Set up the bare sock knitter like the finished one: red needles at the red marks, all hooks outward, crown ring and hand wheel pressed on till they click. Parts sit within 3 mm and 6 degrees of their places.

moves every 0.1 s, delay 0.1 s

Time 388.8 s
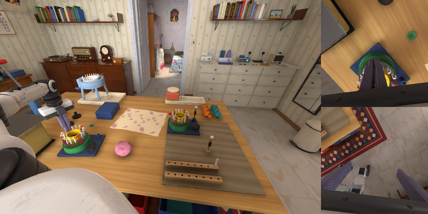C531 R609549247500600500570500428128e608505176 L373622385500600500554500584003e391545313 E546532

hold
hold
L500500500500500500510
L500500500500500500505
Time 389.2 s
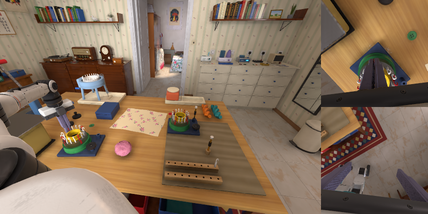C531 R609549247500600500570500428128e608505176 L373622385500600500554500584003e391545313 E546532

hold
L500495500
L501488501
L501480500
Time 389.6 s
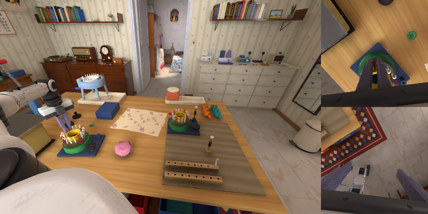C531 R609549247500600500570500428128e608505176 L373620385500600500554500584005e391545313 E546532

L500474500
L506474498500501500500e497500495
L517478496500501500516e495504492
L532483493500504500500e492502487
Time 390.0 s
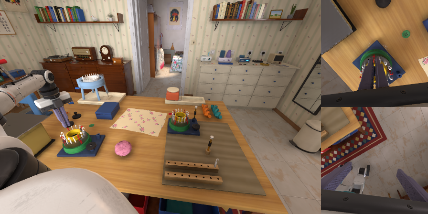C531 R609549247500600500570500428128e608505176 L375610385500600500554500584006e390544312 E546532

L547486489500508500500e492502487
L556489486499515500500
L560492486499521500500
L562496484499525500500
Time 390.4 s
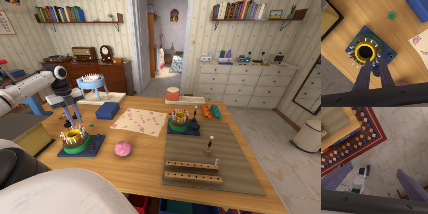C531 R609549248500600500570500428128e608505176 L396604380499600500568500573022e387545306 E546532

L563497485499528499500
L563497485499530499500
L563498485499530499500e507500512
L564498485499530499500e510499517
